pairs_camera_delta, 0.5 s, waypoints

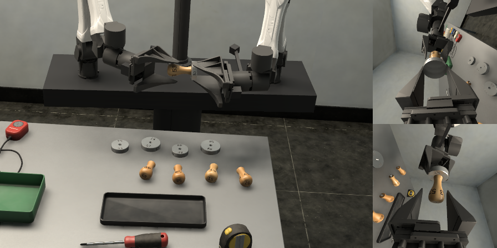R -34 -146 1707, 84 36 -41, 11 -85 -52, 58. L 25 -147 1709, -99 4 -14, -9 61 79, 52. Camera 1035, 5 -84 -54

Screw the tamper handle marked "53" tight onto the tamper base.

R: position x=+0 y=-3 z=-2 rotation rx=-0.9 ry=+0.1 rz=-0.4 grip=-30 | L: position x=+0 y=+0 z=+0 rotation rx=-0.1 ry=+0.4 rz=-0.6 grip=-5
